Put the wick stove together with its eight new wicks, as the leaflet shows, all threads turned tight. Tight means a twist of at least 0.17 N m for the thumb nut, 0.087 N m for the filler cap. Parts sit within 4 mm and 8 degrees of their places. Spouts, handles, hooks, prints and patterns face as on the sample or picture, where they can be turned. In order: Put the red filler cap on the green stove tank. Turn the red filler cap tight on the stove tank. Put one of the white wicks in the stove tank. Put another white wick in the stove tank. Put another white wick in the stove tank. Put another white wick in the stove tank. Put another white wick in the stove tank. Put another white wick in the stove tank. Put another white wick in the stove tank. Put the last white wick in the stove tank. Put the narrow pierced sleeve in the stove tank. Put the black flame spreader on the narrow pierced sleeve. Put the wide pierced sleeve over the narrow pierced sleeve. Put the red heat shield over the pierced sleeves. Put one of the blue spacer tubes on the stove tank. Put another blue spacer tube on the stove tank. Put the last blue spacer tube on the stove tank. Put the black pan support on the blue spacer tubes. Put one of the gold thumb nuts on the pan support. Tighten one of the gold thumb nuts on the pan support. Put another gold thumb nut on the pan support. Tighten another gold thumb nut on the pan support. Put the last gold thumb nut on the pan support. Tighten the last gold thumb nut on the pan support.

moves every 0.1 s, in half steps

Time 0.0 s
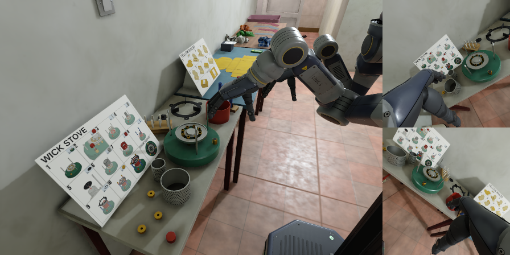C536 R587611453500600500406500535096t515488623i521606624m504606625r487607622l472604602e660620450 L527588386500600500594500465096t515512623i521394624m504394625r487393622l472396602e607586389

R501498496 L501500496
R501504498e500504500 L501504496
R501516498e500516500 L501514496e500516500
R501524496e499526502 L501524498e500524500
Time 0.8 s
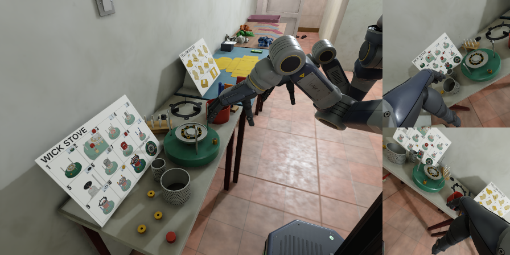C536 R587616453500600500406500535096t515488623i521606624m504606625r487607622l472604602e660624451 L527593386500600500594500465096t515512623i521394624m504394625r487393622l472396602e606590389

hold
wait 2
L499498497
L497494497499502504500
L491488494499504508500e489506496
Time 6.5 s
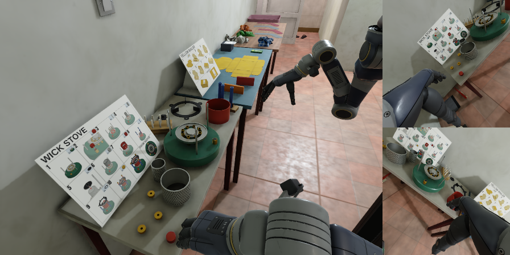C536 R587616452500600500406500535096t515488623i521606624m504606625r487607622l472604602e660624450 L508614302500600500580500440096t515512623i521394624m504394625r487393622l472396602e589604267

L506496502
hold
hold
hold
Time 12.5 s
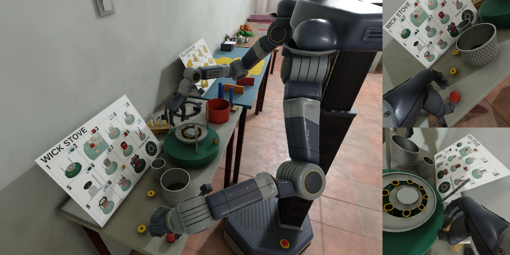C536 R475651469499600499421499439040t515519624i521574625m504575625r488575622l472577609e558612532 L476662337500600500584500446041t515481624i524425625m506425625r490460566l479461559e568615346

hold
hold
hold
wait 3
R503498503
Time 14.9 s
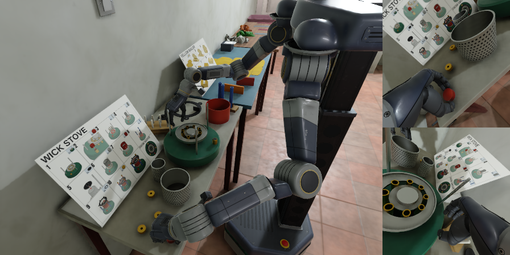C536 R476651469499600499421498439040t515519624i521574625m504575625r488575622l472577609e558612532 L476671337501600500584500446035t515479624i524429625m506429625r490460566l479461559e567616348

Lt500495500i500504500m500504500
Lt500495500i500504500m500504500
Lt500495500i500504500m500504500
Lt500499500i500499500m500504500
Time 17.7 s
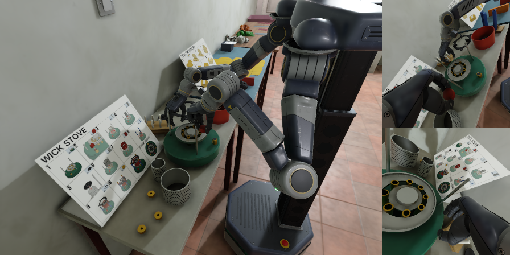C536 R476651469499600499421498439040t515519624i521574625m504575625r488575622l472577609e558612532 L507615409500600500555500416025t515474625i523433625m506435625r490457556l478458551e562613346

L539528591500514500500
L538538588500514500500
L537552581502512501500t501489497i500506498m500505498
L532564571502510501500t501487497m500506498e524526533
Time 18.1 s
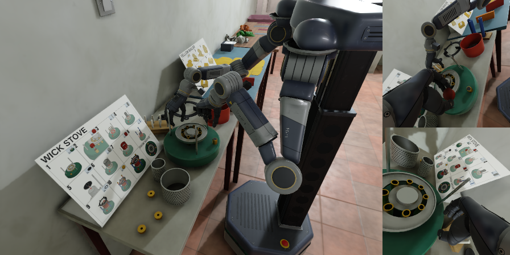C536 R476651469499600499421498439040t515519624i521574625m504575625r488575622l472577609e558612532 L515624429500600500546500411025t515474624i524434625m506435625r490457556l478458551e560619354

L525576555500510500500t501486496i499507498e534518518
L519584540500510500500e539508505
L511574521502508501500e533500492
L506556507502506501500e520494487
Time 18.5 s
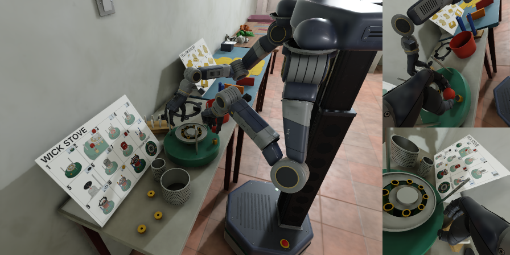C536 R476651469498600499421498439040t515519624i521574625m504575625r488575622l472577609e558612532 L519641438500600500540500408024t515473624i524433625m506435625r490457556l478458551e567621355

L503530499
L503508499500500500500
hold
hold
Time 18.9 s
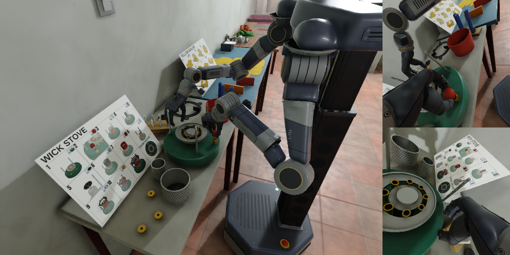C536 R476651469499600499421498439040t515519624i521574625m504575625r488575622l472577609e558612532 L519645438500600500539500408024t515473624i524433625m506435625r490457556l478458551e569620354

hold
L501512498
L501524496
L502522494
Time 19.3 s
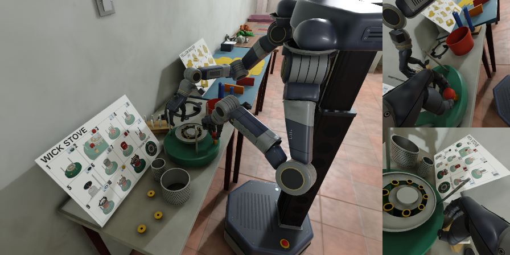C536 R476651469499600499421498439040t515519624i521574625m504575625r488575622l472577609e558612532 L519648438500600500538500408024t515473624i524433625m506435625r490457556l478458551e570620353

L503514497
L502510501
L502510501
L502512501
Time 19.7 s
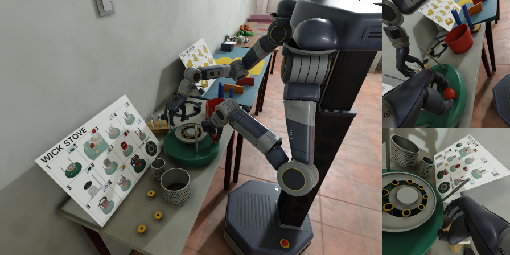C536 R476651469499600499421498439040t515519624i521574625m504575625r488575622l472577609e558612532 L519651438500600500539500408024t515473624i524433625m506435625r490457556l478458551e570619352

L503512499
L503506499
hold
hold
R503514499 L503502499498542499500t502488498e461492495
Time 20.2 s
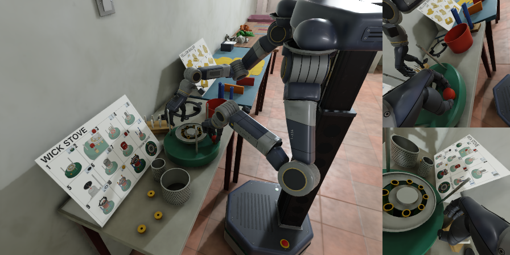C536 R476651469499600499421498439040t515519624i521574625m504575625r488575622l472577609e558612532 L519653438500600500539500408024t515473624i524433625m506435625r490457556l478458551e571618351

R504526500 L503504499498586499500t502489498i500506499
R503526499 L502502501500600500500
R502518501 L502500501500600500500t502490498
R503514499 L502500501500600500500m500505499
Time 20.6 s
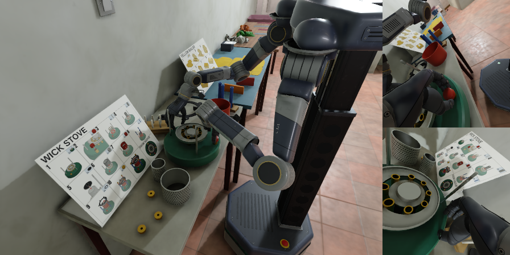C536 R476656469499600499421498439040t515519624i521574625m504575625r488575622l472577609e560614531 L519653438500600500470499405024t515474624i524433625m506435625r490457556l478458551e549612350

R503510499 L502500501500602500500t501490498
R503510499 L503500499500602500500
R504512501 L503500499500600500500
R504512501 L502500501500600500500
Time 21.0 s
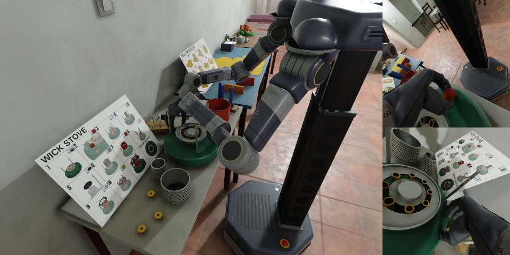C536 R476657469498600499421498439040t515519624i521574625m504575625r488575622l472577609e560614530 L520653438500600500412500453025t515474625i524434625m506435625r490457556l478458551e527603360

L500500500500592500500e428458568
Rt500500501 L500498500500556500500
L500498500500518500500
L500498500500502500500
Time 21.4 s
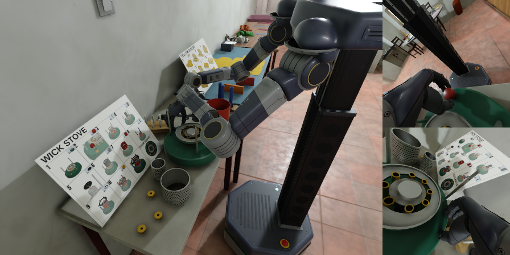C536 R476657469499600499421498439039t515520624i521574625m504575625r488575622l472577609e560614530 L520652438500600500400500495025t516474625i524434625m506435625r490457556l478458551e517598370

Rt499499501 Lt501490498i499505499
Lt500493498i499504499m500503498
L501500498500494500500t500498500i500501500m500501500
L501500498500488500500t500501500i500499500m500499500
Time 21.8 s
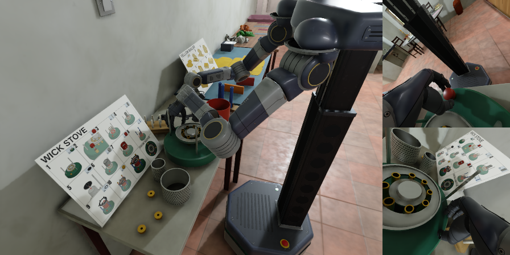C536 R476657469499600499421498439040t515520625i521574625m504575625r488575622l472577609e560614530 L520653438500600500400500494026t515474625i524433626m506434625r490457556l478458551e517598370

L501498498500486500500t500502500i500498500m500498500
L501500498500480500500t501503500i500497500m500497500
L503500499499452502500t501504500i500496500m500496500
L503500499499422502500t500503500m500496500r500502504l501502502e557530443
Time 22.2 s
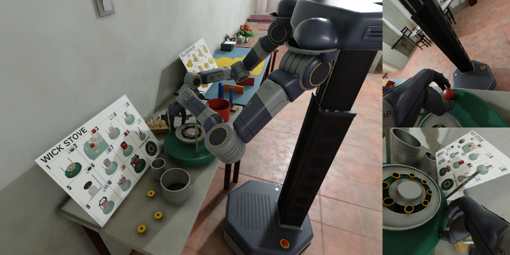C536 R476657469499600499421498439040t515520625i521574625m504575625r488575622l472577609e560614530 L520653438500600500402500479031t515477625i524430626m506431626r490457556l478458551e522601365

Rt499499500 L503500499500408500500t500501500l500501503
L500500500500406500500r500502507l500502506
L499498502502408501500r500500504l500501503e595538456
L502498501502408501500i499500500r500500504
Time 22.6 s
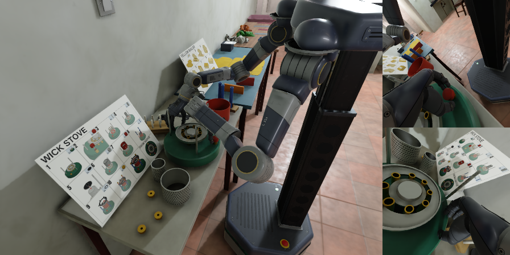C536 R476657469499600499421498439040t515519625i521574625m504575625r488575622l472577609e560614530 L520653438500600500446500416036t515479625i524428626m506428625r490459562l478460556e541609352

L502500501500406500500l501500502
L502500501498406499500r500500502
Rt500499500 L502500501500406500500r500500502
L500498500500414500500l500500502
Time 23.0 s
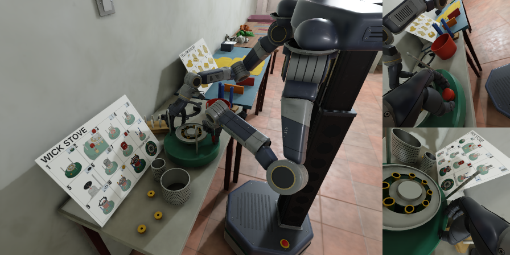C536 R476657469499600499421498439040t515519624i521574625m504575625r488575622l472577609e560614530 L520653438500600500516500401036t515479625i523428626m506428625r490459565l479461558e564617350

L500498500500446500500r500501501
L500500500
hold
hold
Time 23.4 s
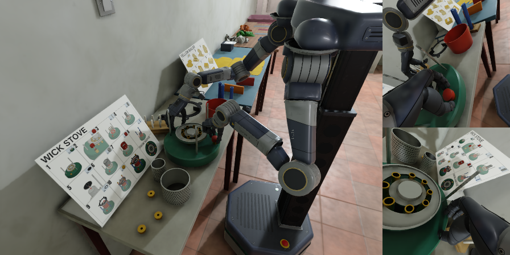C536 R476657469499600499421498439040t515519624i521574625m504575625r488575622l472577609e560614530 L520652438500600500539500408036t515479625i523428626m506428625r490460566l478461560e571619351

hold
hold
L500500500
hold
L500500500
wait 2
L500500500500504500500t500494500i500506500m500505500
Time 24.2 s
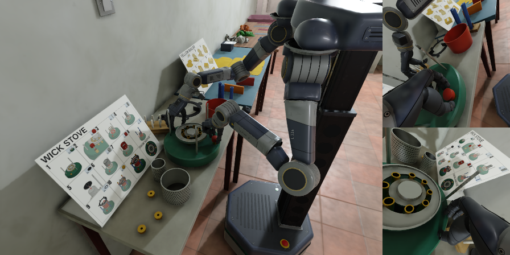C536 R476657469499600499421498439040t515519624i521574625m504575625r488575622l472577609e560614530 L520653438500600500538500407035t515479625i523428626m506428625r490460566l478461560e570619351

L500500500500508500500
L501500498500508500500t499494500i500506500m500506500
L502500501500508500500t500497499i500501499m500501499
Rt499499501 L502500501500510500500t500493498i500503499m500502499r500500498l501500499
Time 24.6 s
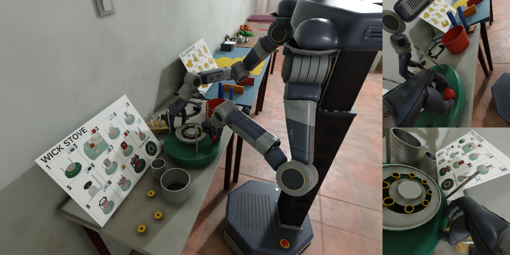C536 R476657469499600499421498439040t515519624i521574625m504575625r488575622l472577609e560614530 L520653438500600500532500405027t515475625i524433625m506433625r490460566l478461560e569618351

L500500500500516500500t501489497i499505498m500503498r500500497l501500497
L503502499500544500500t501490498r500500497
L502500501500576500500t500490498i499506499m500505499r500500497l501500497e419478492
L500500500500592500500r500500497
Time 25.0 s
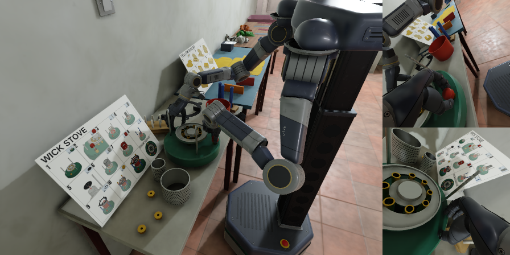C536 R476657469499600499421498439040t515519625i521574625m504575625r488575622l472577609e560614530 L520653438500600500490500401025t515473624i523433625m506433625r490460562l479461556e558615349

L500500500500594500500t501491498r500500497l500500498
Rt500499500 L502500501500594500500r500500497l500500498
L502500501500594500500
L502500501500594500500r500499497l500499498
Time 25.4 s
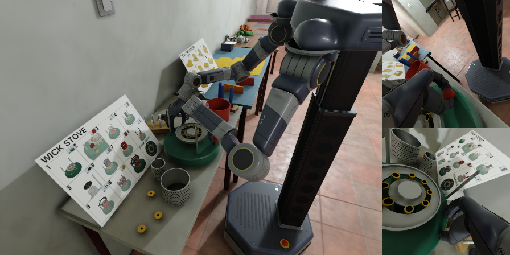C536 R476657469499600499421498439040t515519624i521574625m504575625r488575622l472577609e560614530 L520653438500600500433500426025t515473624i523433626m506433625r490460559l479460554e535607354

L502500501500594500500
L502500501500594500500e419456563
L502500501500586500500r500499499l500499499
L502500501500552500500
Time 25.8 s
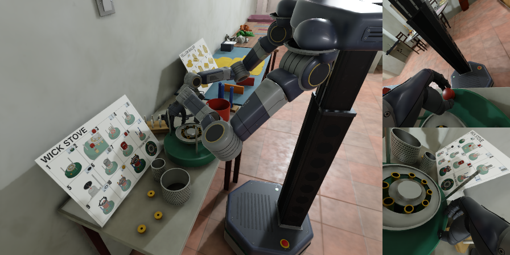C536 R476657469499600499421498439040t515519624i521574625m504575625r488575622l472577609e560614530 L520653438500600500400500492025t515473624i523434626m506433625r490459557l478459552e518598368

L500500500500518500500
Lr499499499l500499499
hold
Lt501493498i500504499m500503499
L503500499499494502500t500498500i500501500m500501500r501500500l500501500
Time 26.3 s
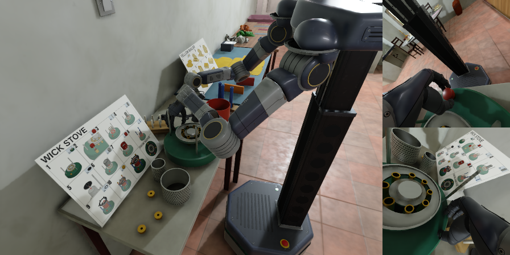C536 R476657469499600499421498439040t515519624i521574625m504575625r488575622l472577609e560614530 L520653438500600500400500496025t516473624i524434626m507433625r490458556l478458551e517598370

L501500498500488500500t500501500i500499500m500499500r501501501l500501501
Rt499498501 L500500500500486500500t500502500i500498500m500498500
L500500500500480500500t501503500i500496500m500497500
L502500501500452500500t501504500i500496500m500496500
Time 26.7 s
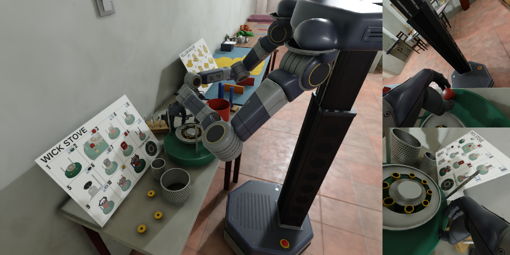C536 R476657469499600499421498439040t515519625i521574625m504575625r488575622l472577609e560614530 L520653438500600500401500484030t515476625i524431626m507431626r491459557l478459552e519599367

L502500501500422500500r500500501l501500501e557528443
L503500499500408500500t500501500r499500503l501501504
L501500498500406500500t499500500r499501503
R504514501 L500498500500406500500r500501506l500500503
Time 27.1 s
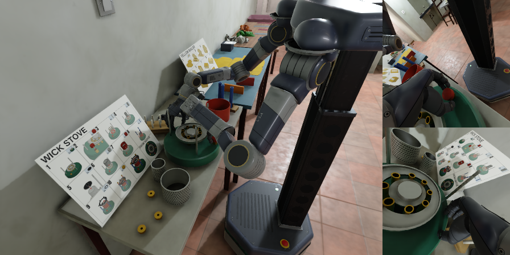C536 R476657469499600499421498439040t515519625i521574625m504575625r488575622l472577609e560614530 L520653438500600500426500433035t516479625i524428626m507428626r490459559l479460554e535607355

L502498501499406502500l500500503e598534464
L502500501499408502500r500500504l500500502
L502500501500408500500
Rt500499500 L502500501500406500500r500500502l500500501
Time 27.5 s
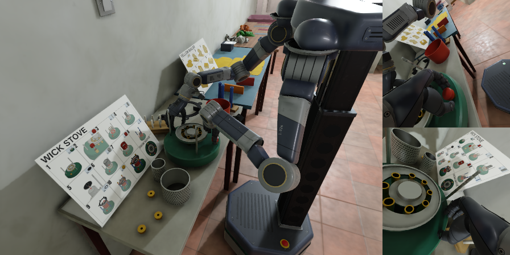C536 R476657469499600499421498439040t515519625i521574625m504575625r488575622l472577609e560614530 L520653438500600500497500400035t515479625i524428626m507428626r490460565l478460558e558615349

L500500500500412500500
L499498502500446500500l500501501
L499498502500482500500l501501501
hold
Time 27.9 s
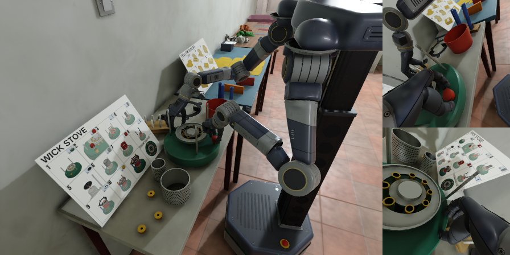C536 R476657469499600499421498439040t515520624i521574625m504575625r488575622l472577609e560614530 L520653438500600500539500408035t515478625i524428626m507428626r490460566l478460559e570618351

hold
L501500498500504500500t500495500i500505500m500505500
L501500498500508500500t500494500i500506500m500506500
L500500500500510500500i500506500m500506500
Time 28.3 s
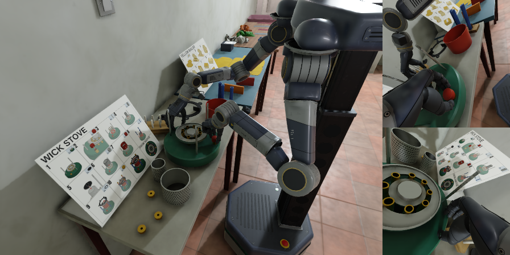C536 R476657469499600499421498439040t515519624i521574625m504575625r488575622l472577609e560614530 L520653438500600500536500407028t515475625i524432626m507432626r490460566l479461559e569618350

L500500500500510500500t500498499i500501499m500501499
L500500500500510500500t500493498i499503499m500502499r500499498l500500499
L502502501498514499500t501489497i499505498m500503498r500500497l500500497
L502502501498544499500e457490496
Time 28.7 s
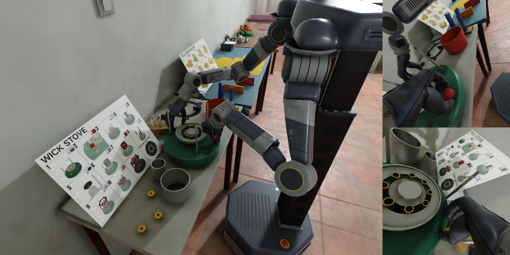C536 R476657469499600499421498439040t515519624i521574625m504575625r488575622l472577609e560614530 L520653438500600500529500404026t515474624i524433625m507433625r490460565l479461559e567617350

L502500501500578500500m500504499r500500497l501500497
L500500500500592500500r500500497
Rt499499500 L500500500500594500500r500500497l500499498
Rt499499500 L502500501500594500500r500500497l500500498
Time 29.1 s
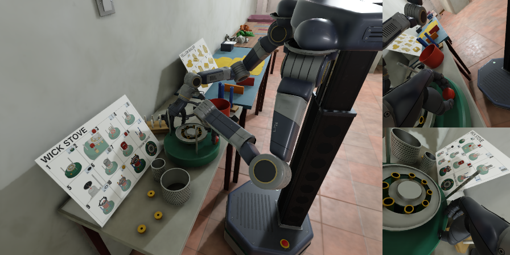C536 R476657469499600499421498439040t515519624i521574625m504575625r488575622l472577609e560614530 L520653438500600499463499407025t515473624i524433625m507433625r491460561l479460555e546610350

L502500501500594500500
L502500501500594500500i499506499r499499497l500499498
L502500501500594500500
L502500501500594500500e421460563
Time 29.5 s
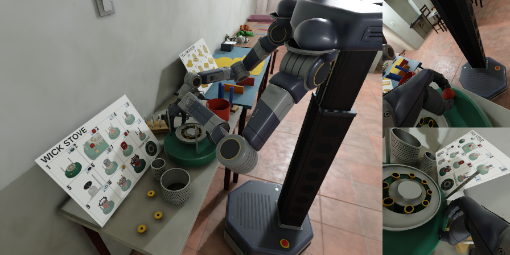C536 R476657469499600499421498439040t515519624i521574625m504575625r488575622l472577609e560614530 L520653438500600500411500455025t515473624i523433625m507433625r490459558l479459552e526602361

L502500501500586500500r500499499l500499499
L502500501500552500500
L502500501500518500500
L501500498t500491498r500499499l500500499
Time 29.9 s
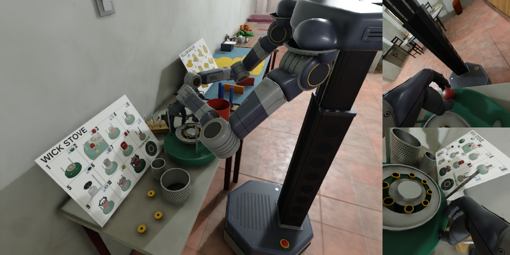C536 R476657469499600499421498439040t515519624i521574625m504575625r488575622l472577609e560614530 L520653438500600500400500495025t516474624i523433625m507433625r490459557l478458551e517598370

hold
L501500498500498500500t500493499i500504499m500503499
L500500500500494500500t501498500i500501500m500501500
Rt499499501 L500500500500488500500t501501500i500499500m500499500r500501501l500500501
